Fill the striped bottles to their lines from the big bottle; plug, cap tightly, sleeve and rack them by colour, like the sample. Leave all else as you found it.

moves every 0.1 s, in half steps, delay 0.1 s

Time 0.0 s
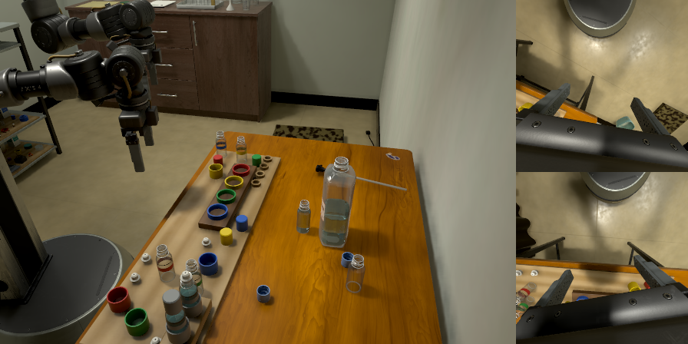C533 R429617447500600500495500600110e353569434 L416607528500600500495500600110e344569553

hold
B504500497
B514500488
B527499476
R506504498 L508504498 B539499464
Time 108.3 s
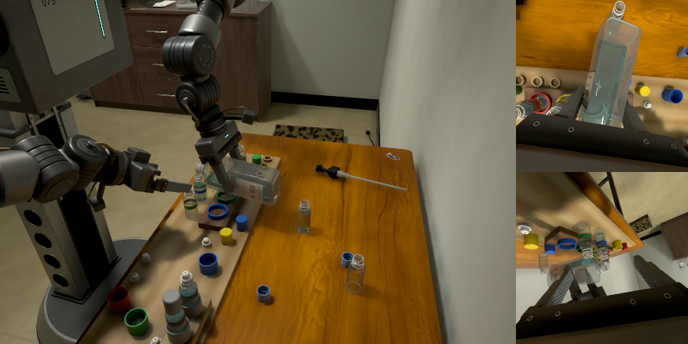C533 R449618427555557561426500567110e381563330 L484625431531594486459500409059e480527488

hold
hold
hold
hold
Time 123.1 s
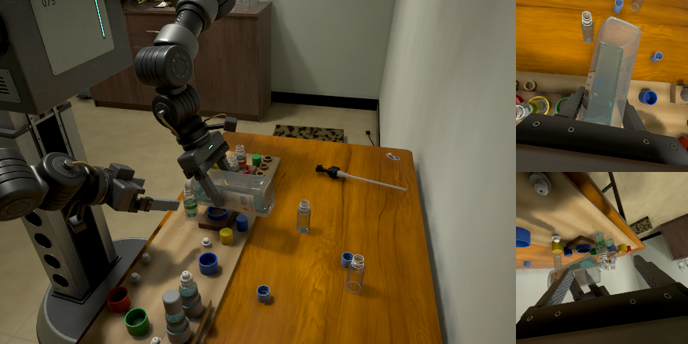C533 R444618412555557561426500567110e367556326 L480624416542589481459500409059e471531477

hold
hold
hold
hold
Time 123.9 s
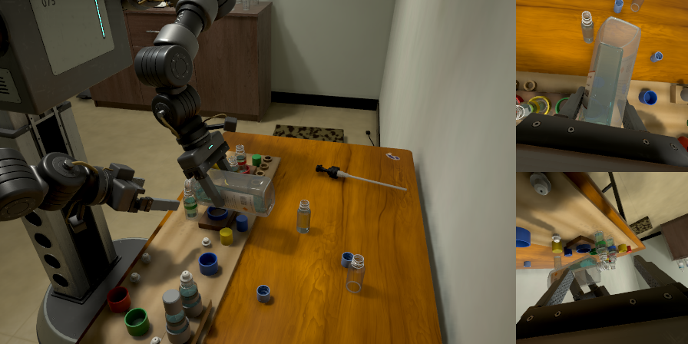C533 R444618412555557561426500567110e367556326 L480624416542589481459500409059e471531477

L500504500502500506500
L500506500503500507500
L501506502503500507500
L501502502502500506500
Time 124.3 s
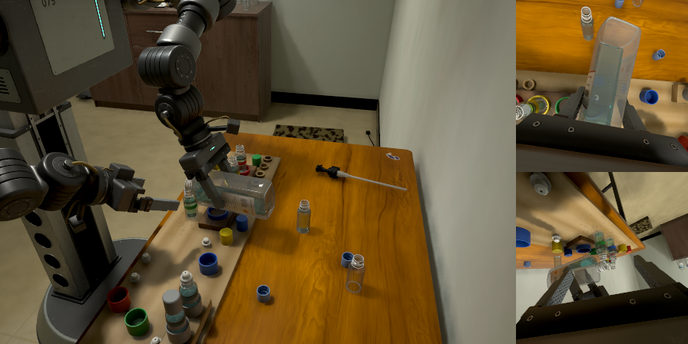C533 R444618412555557561426500567110e367556326 L480625416539591483459500409059e471532477

L498500501502500506500
L498498501502500506500
L500496500
L500496500501500502500
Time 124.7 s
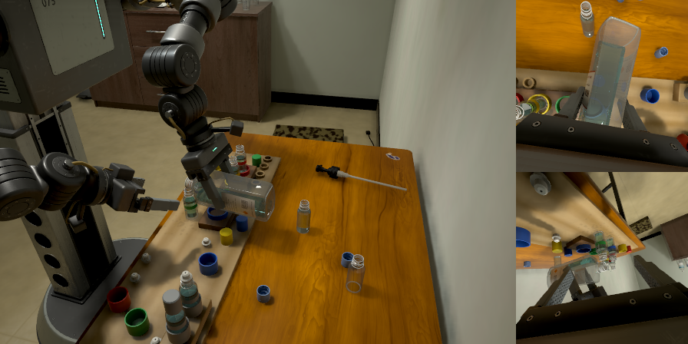C533 R444618412555557561426500567110e367556326 L480625416535592484459500409059e472532478

hold
hold
hold
hold
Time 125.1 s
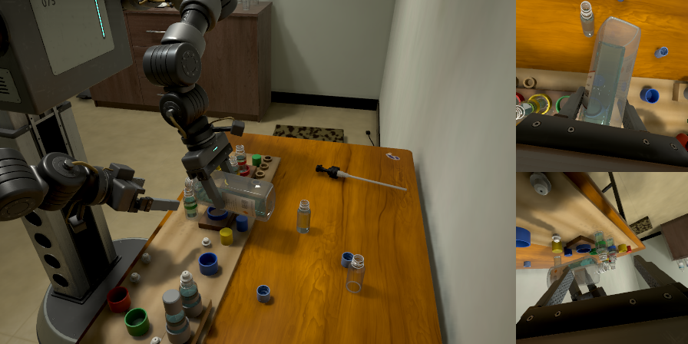C533 R444618412555557561426500567110e367556326 L480625416534593485459500409059e472532478

hold
hold
hold
hold
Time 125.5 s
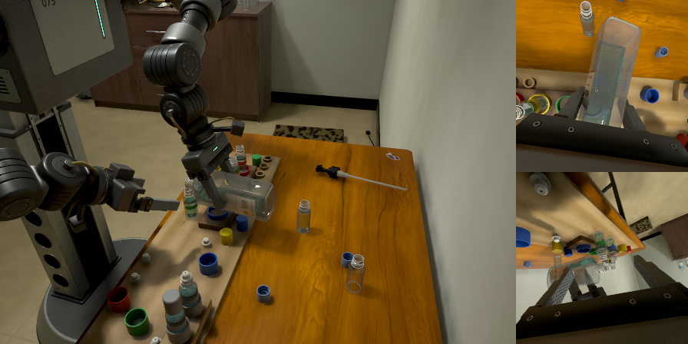C533 R444618412555557561426500567110e367556326 L480625416534593485459500409059e472532478

hold
hold
hold
hold
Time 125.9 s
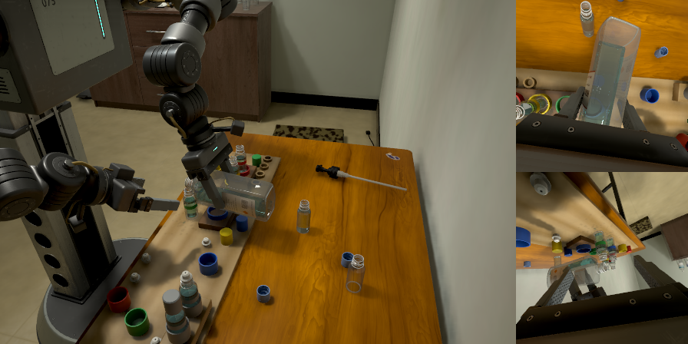C533 R444618412555557561426500567110e367556326 L480625416534593485459500409059e472532478

L501498502501500502500
L499496503502500506500
L498494501504500509500
L496494501505500513500
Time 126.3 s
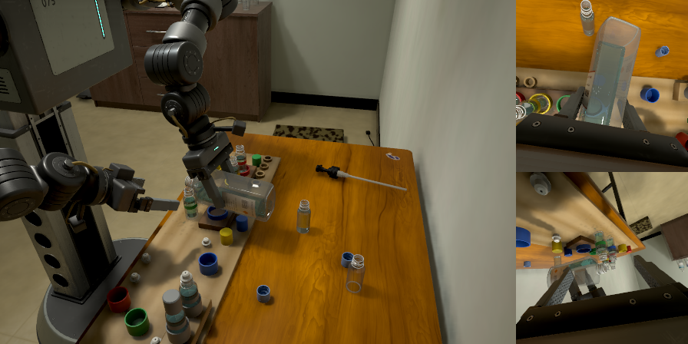C533 R444618412555557561426500567110e367556326 L480625416533593485459500409059e472532478

L496492501508500516500
L495490504510500522500
L494488502511500524500
R500500500500500500460 L494488502509498524500
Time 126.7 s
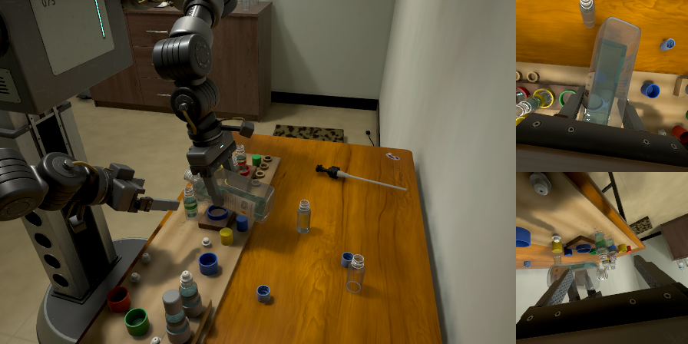C533 R444618412555557561426500567110e367556326 L479623416519598491459500409059e472531478

R506502498492494496460 L500486500506494521500
R511504496478486493460 L509480501501488519500
R523510493459470488460e554484501 L525470497490476514500
R531516491443456485460 L540462493479462512500
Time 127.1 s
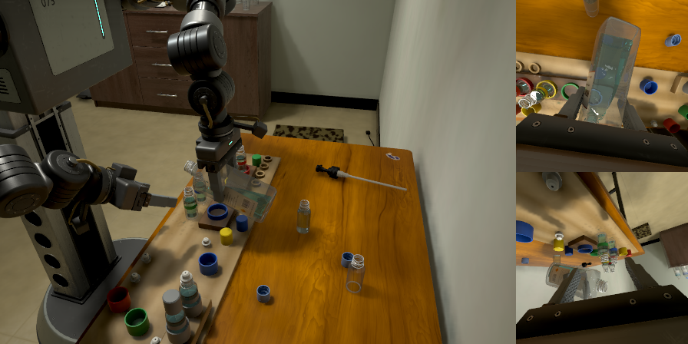C533 R446619412553561558422509562073e369556326 L480620416505600495465497406059e471531477

R540522487434444484461 L560456488468446512500
R541526485429436486500 L575452484460434513500
R540526483431430487500 L585456481454428515500
R539524483435426492500e622460540 L591466481451426518500
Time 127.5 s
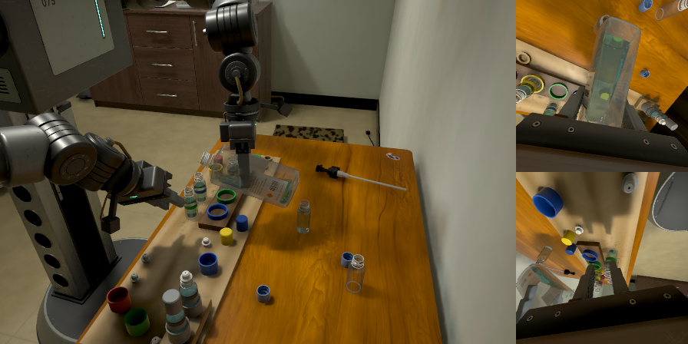C533 R454624409540580545408537516027e387552329 L492611413503596474504473404059e481531489

R538524481439420497500e624456552 L597478481450428525500
R538522481442418500500e619456560 L603486478449430530500
R538522481446416505500 L606490480448434537500
R538522481450416510500 L604492480447438541500
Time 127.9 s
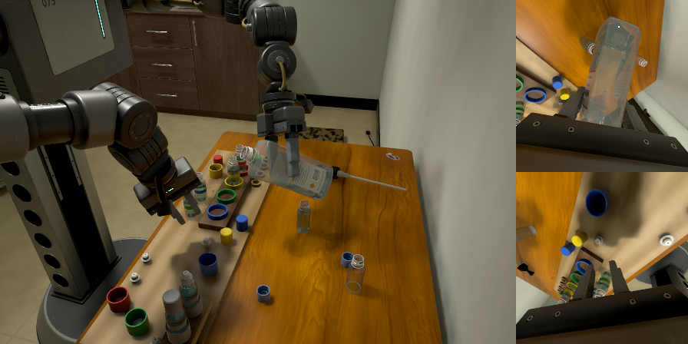C533 R461628405522594526419532450027e410544338 L512607409506583444554450432059e490541505

R532522484458418514500 L598498482447442546500
R525522486465424515500 L590504483446444550500
R515518490475440514500 L571520484446450555500
R507514495483460511500 L553536487446458556500
